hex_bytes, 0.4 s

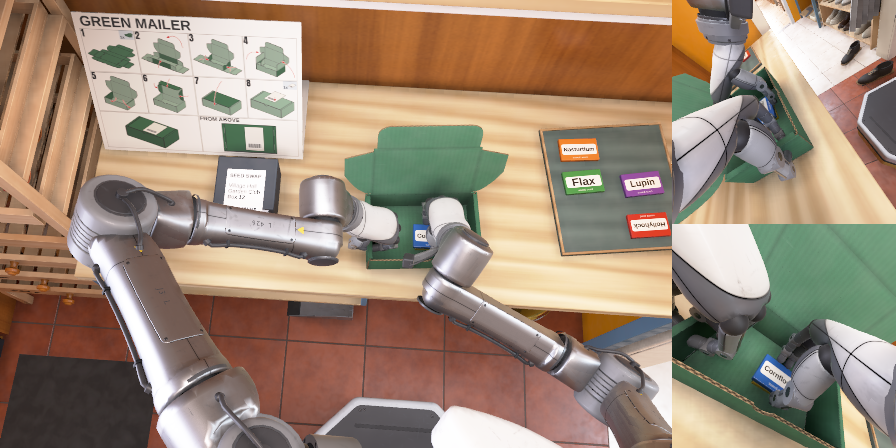R 183 1215 406, 0 100 0, -2 0 100, 45, tips 12 14 134, 25 75 134, 7 74 136, -11 69 131. L 63 1208 373, -9 100 0, -100 -9 -3, 0, tips 17 -35 122, 20 -55 122, 7 -48 68, -11 -47 61. Base. Camera 1246, 0 94 33, 100 1 0

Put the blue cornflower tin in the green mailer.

80080080080080080083E7F57A37FF8018468077FE84F8037FF84B807800800800800800800FED800800800800800800800800800800800800800800800
